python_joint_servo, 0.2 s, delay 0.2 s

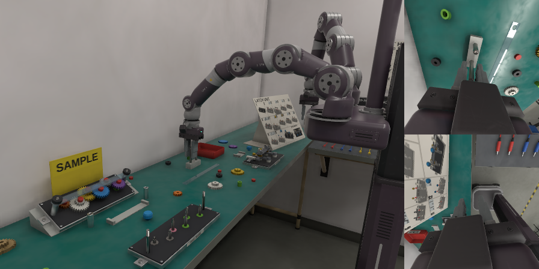R joints 56 30 6 126 -1 18 24, 238 -452 177, 0 0 -100, -98 -18 0, 31. L joints -3 66 20 48 0 47 -88, 587 159 61, 0 0 -100, -100 2 0, 23. Torso joints 779. Base. Camera -48 1174 450, 48 -84 -24, -86 -51 4
right.servo_j([0.976, 0.518, 0.112, 2.201, -0.010, 0.308, 0.420])
right.gripper.move(0.031)
left.servo_j([-0.056, 1.144, 0.345, 0.840, -0.001, 0.812, -1.530])
left.gripper.move(0.023)
torso.move(0.779)
base.move(0.000, 0.000, 0.000)

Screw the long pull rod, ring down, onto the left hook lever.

left.servo_j([-0.056, 1.140, 0.348, 0.843, -0.002, 0.807, -1.529])
left.gripper.move(0.015)
